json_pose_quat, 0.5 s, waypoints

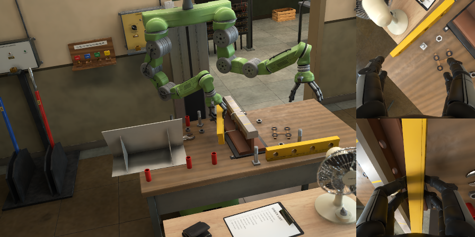R 306 79 163, 0 28 -96, -27 -92 -28, 20, tips 18 -17 146, 18 19 146, -18 19 146, -18 -17 146. L 482 500 269, 25 0 -97, -68 -71 -18, 126, tips 18 74 147, 18 -74 147, -18 -74 147, -18 74 147. Base. Camera 1934 -335 1099, -87 9 -48, 17 98 -12
{"right": {"position": [0.306, 0.079, 0.163], "rotation": [0.143, -0.980, 0.135, 0.017], "gripper": 0.020, "thumb": [0.018, -0.017, 0.146], "index": [0.018, 0.019, 0.146], "middle": [-0.018, 0.019, 0.146], "ring": [-0.018, -0.017, 0.146]}, "left": {"position": [0.482, 0.500, 0.269], "rotation": [0.049, -0.917, 0.378, -0.117], "gripper": 0.126, "thumb": [0.018, 0.074, 0.147], "index": [0.018, -0.074, 0.147], "middle": [-0.018, -0.074, 0.147], "ring": [-0.018, 0.074, 0.147]}, "base": [0.000, 0.000, 0.000]}

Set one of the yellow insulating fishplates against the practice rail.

{"right": {"position": [0.268, 0.112, 0.111], "rotation": [0.132, -0.989, 0.060, -0.011], "gripper": 0.005, "thumb": [0.018, 0.011, 0.132], "index": [0.018, -0.023, 0.120], "middle": [-0.018, -0.023, 0.119], "ring": [-0.018, 0.020, 0.125]}, "left": {"position": [0.481, 0.500, 0.270], "rotation": [0.050, -0.917, 0.378, -0.118]}}
